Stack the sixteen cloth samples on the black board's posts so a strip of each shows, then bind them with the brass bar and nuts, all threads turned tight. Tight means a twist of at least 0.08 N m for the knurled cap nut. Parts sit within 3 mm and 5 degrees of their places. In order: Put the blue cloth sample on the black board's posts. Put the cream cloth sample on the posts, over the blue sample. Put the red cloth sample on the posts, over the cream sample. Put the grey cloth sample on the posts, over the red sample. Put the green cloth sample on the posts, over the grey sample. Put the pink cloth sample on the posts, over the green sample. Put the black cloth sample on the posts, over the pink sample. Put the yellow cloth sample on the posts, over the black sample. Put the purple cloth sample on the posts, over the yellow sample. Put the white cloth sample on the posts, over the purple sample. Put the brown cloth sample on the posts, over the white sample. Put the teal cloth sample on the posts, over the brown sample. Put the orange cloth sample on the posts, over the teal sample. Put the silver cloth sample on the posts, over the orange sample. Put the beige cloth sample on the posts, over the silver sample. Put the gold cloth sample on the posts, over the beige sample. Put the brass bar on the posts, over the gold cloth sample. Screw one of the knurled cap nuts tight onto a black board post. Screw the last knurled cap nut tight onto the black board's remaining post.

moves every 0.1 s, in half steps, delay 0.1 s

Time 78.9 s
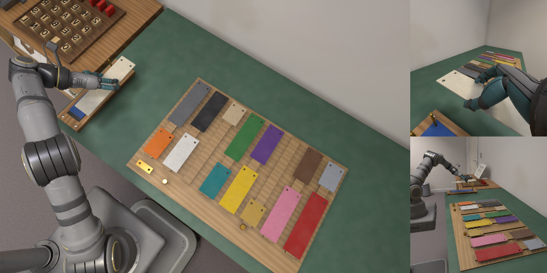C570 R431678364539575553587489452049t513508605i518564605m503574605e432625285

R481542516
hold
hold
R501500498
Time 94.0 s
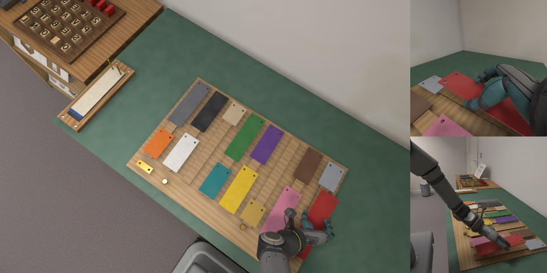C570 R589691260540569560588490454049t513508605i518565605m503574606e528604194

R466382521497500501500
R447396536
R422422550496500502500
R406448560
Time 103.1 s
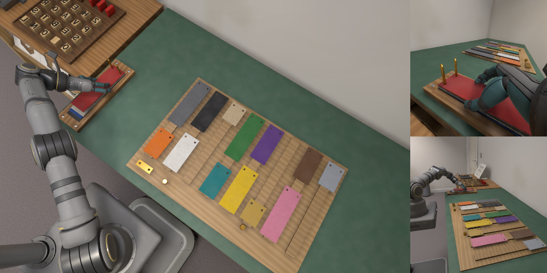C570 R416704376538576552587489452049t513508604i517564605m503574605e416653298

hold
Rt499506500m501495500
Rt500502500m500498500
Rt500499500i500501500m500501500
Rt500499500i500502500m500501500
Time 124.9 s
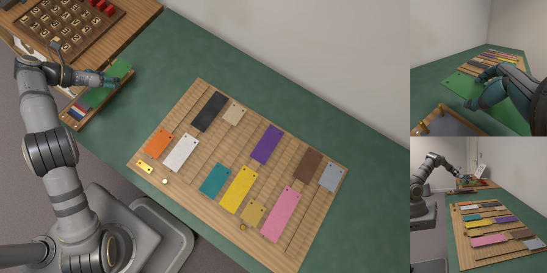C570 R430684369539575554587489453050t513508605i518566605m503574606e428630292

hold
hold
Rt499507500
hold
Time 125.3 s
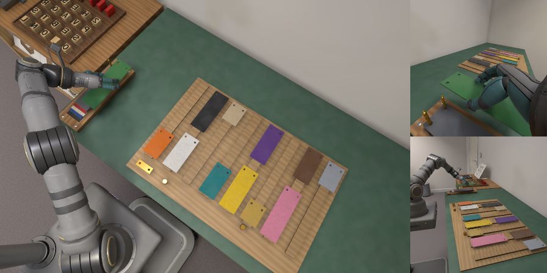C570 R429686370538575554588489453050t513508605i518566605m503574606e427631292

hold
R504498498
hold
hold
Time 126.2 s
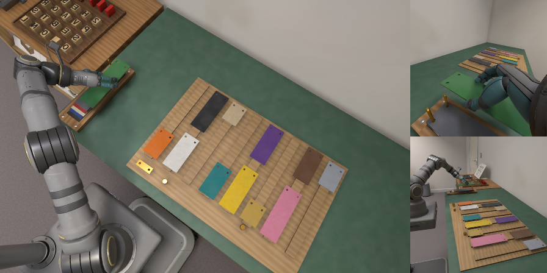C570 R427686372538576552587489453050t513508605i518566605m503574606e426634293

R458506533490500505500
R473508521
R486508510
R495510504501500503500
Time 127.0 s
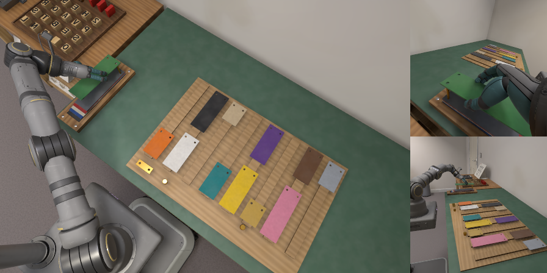C570 R418689378535581547587490453050t513508605i518566605m503574606e416652298

R503504499
R503508499500498500500
R501512498
R500510500
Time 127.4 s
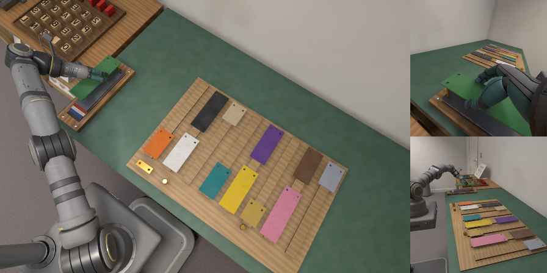C570 R418690378534581547588490453050t513508605i518566605m503574606e416652298

R502508501
hold
R503502499
R501500498
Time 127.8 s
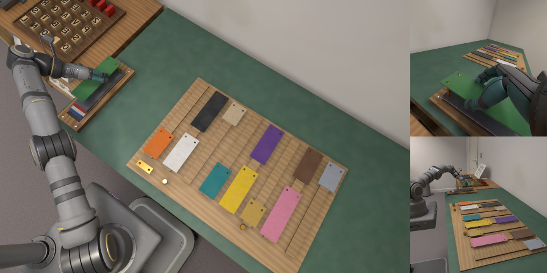C570 R418691378534581547588490453050t513508605i518566605m503574606e416653298

hold
R500500496
R502500497
R504500498
R504502500
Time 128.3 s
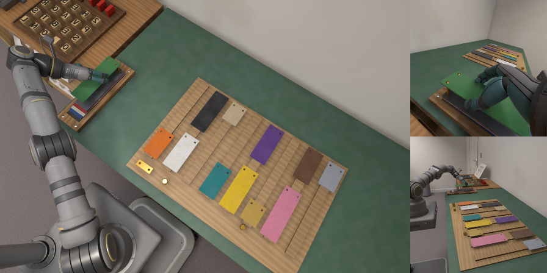C570 R418692378534581547588490453050t513508605i518566605m503574606e416652298

R503504499
hold
hold
R503498499
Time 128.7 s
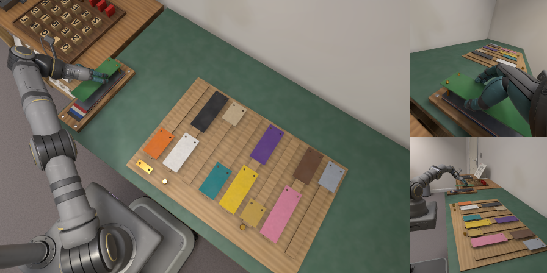C570 R418692378534581547588490453050t513508605i518566605m503574606e416652298

hold
hold
R503510499
R503524499499502497500
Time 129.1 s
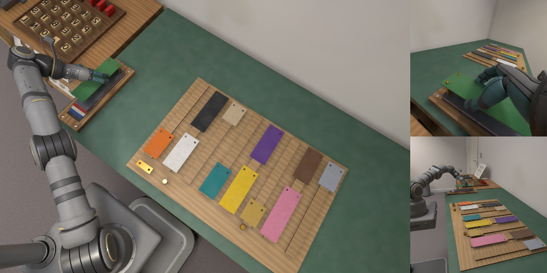C570 R418692378534581547588490453050t513508605i518566605m503574606e416652298

R503538499
R501542498
R501540498
R501532498
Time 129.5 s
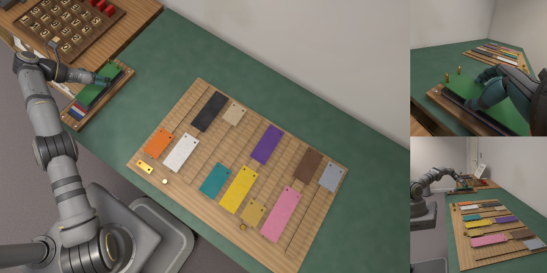C570 R418699378536581546587489453050t512508605i518566605m503574606e415656299

R503520499
hold
hold
hold
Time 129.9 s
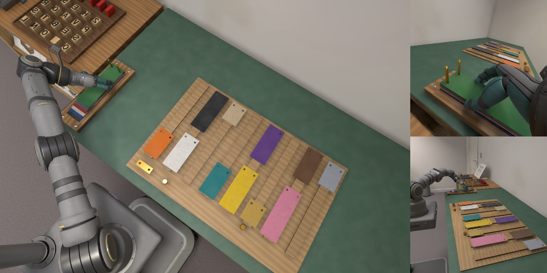C570 R418702378536581546587489453050t512508605i518566605m503574606e415658299

Rt500505500i500499500m500494499
Rt500502500i500499500m500498500
Rt500499500i500501500m500501500
Rt500499500i500502500m500502500
Rt500498500i500503500m500502500
Rt500498500i500503500m500503500
Rt500494500i500508500m500505500
Rt500495500i500510500m500503500
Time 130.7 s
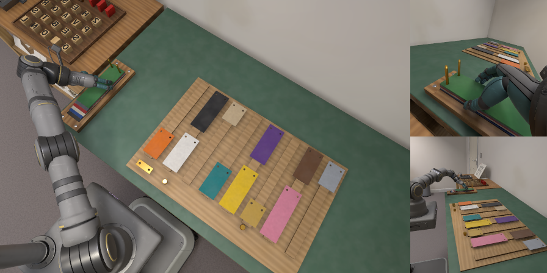C570 R418702378536581546587489453054t512506605i518568605m503577606e415658299

Rm500501500
Rm501499500
R501496498
R504480498
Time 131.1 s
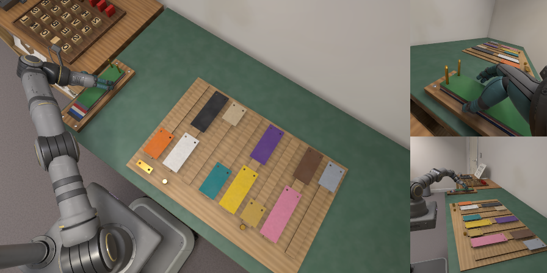C570 R418702378536581546587489453065t512501605i518577605m503579606e415658299

R509462494
R529452480502500501500
R553454464504498500500m500500499
R575468448506498499500
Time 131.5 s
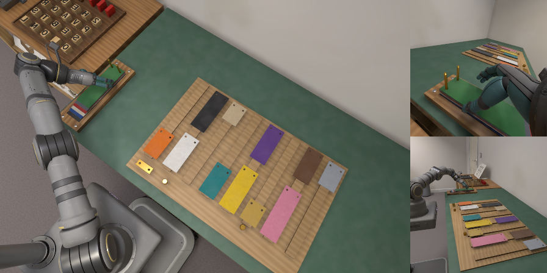C570 R420696377536581547587489453065t512501605i518578605m504579606e421646298

R591484434507498497500
R600498426505500496500
R604506423505500496500
R607510423505500496500
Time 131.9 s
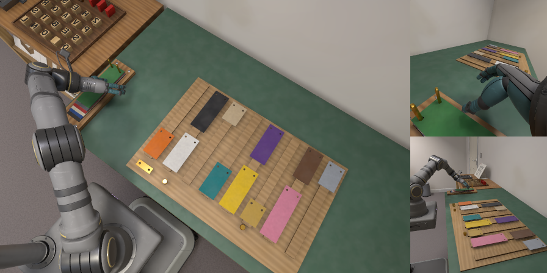C570 R436694366536578551588490454065t512501605i518578605m504579605e434627290

R606512424505500496500e538436443
R606512424504500498500
R603512425504500498500
R606512424504500498500
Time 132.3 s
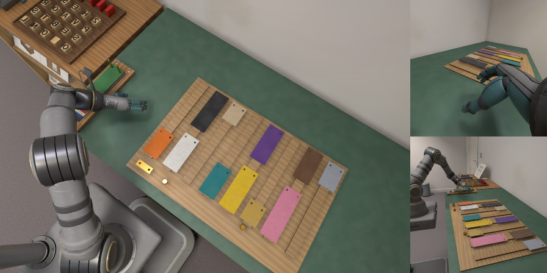C570 R452695354537575554588489454065t512501605i518578605m504579605e439618283

R606510424507500497500
R606510424507500497500
R603510425507500497500
R603512425505500496500
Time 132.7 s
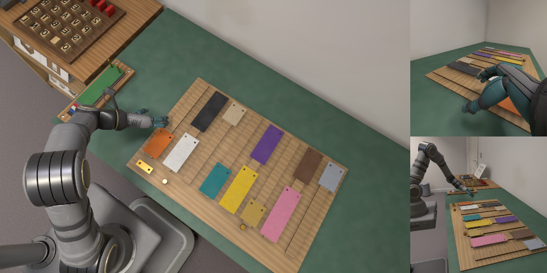C570 R470697341538573557588490454065t512501605i518578605m504579605e443611272

R603512425505500496500
R596514433505500496500
R581516442504500498500
R556514459
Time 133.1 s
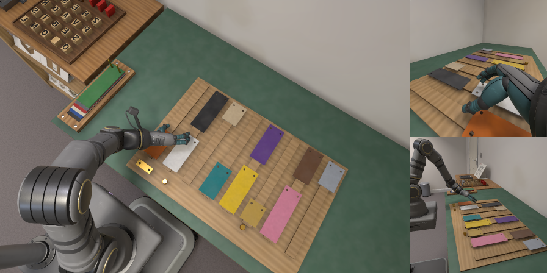C570 R489700327540569560588489454065t512501605i518578605m504579605e447608264

R530508479
hold
hold
hold
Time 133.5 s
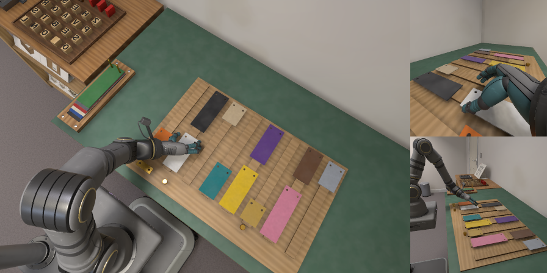C570 R495701323540569560588489454065t512501605i518578605m504579605e448607264

hold
hold
hold
R502500501
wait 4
B500494500
B500484500
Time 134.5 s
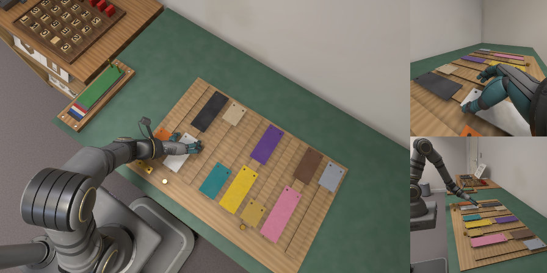C570 R495701323540569560588489454065t512501605i518578605m504579605e448607264

B500472500
B500462500
B500453500
B500445500
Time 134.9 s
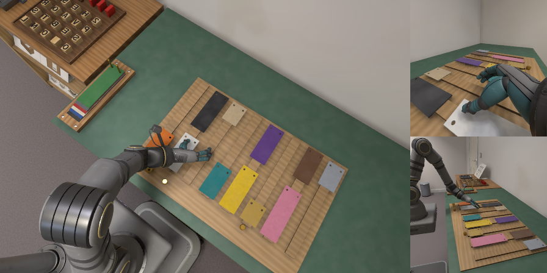C570 R507701314540569560588489454065t512501605i518578605m504579605e460607255

B500438500
B500434500
B500431500
B500429500
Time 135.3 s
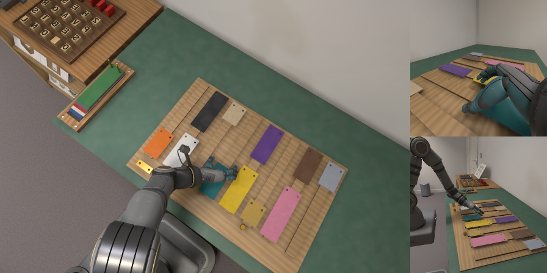C570 R526701300540569560588489454065t512501605i518578605m504579605e476607243

B500430500
B500433500
B500437500
B500443500
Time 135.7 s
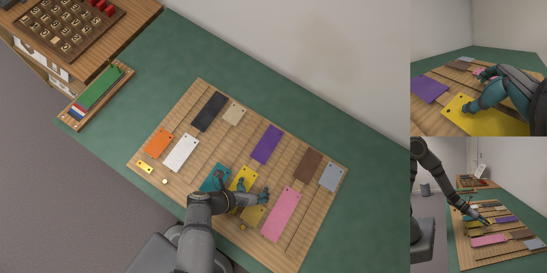C570 R549701283540569560588489454065t512501605i518578605m504579605e499608226

B500451500
B500460500
B500470500
B500481500
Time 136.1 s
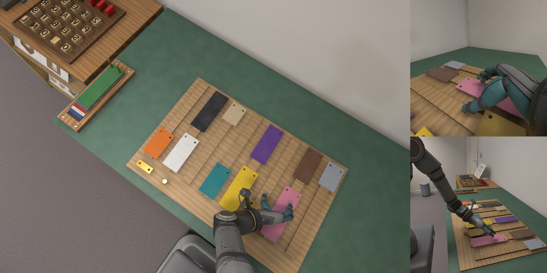C570 R564701272540569560588489454065t512501605i518578605m504579605e516607214

B500491500
hold
hold
hold
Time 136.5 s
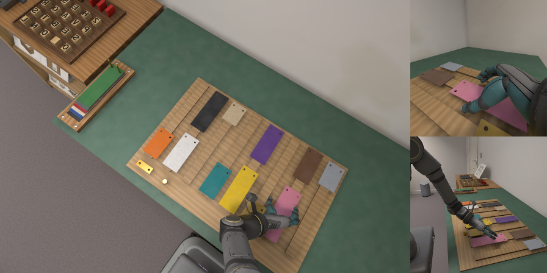C570 R567701270540569560588489454065t512501605i518578605m504579605e520607211

hold
R512506491
R522512483502500501500
R522516483
R512518491
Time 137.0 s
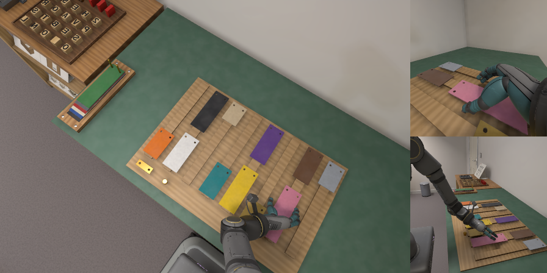C570 R569703268540569561588489454065t512501605i518578605m504579605e521608211

R504520498
R503520499
R502518501
R502516501
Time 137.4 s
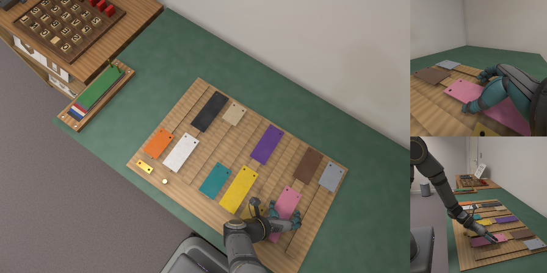C570 R570706268540569561588490454065t512501605i518578605m504579605e522609213

hold
hold
hold
hold
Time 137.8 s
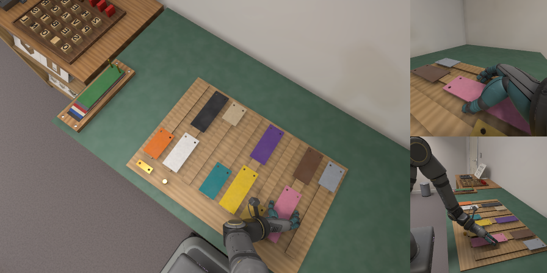C570 R570708268540569561588490454065t512501605i518578605m504579605e523610215

hold
Ri499497500m500497500
Rt500506499i499491500m500491500
Rt500510499i500487500m500488500
Rt500510500i500488500m500488500
Rt500499500i500495500m500501500
Rt500502500i500501500m500499500
